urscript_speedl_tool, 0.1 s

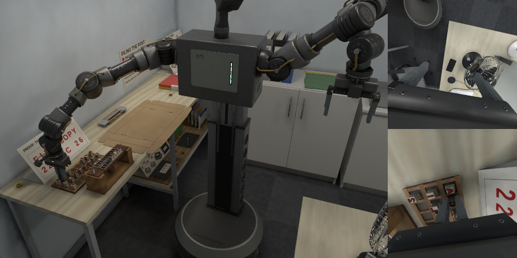R -633 944 1132, 0 100 1, -93 0 37, 15. L 464 475 845, 0 100 0, 91 0 -41, 110. Base. Camera 976, -1 52 85, 100 2 0

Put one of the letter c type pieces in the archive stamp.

speedl(in_tool([-0.006, -0.015, -0.143, 0.00, 0.00, 0.00]), a=5) # right
rq_move(237) # right
speedl(in_tool([0.000, 0.000, 0.000, 0.00, 0.00, 0.00]), a=5) # left
rq_move(0) # left
set_base([0.000, 0.000, 0.00])
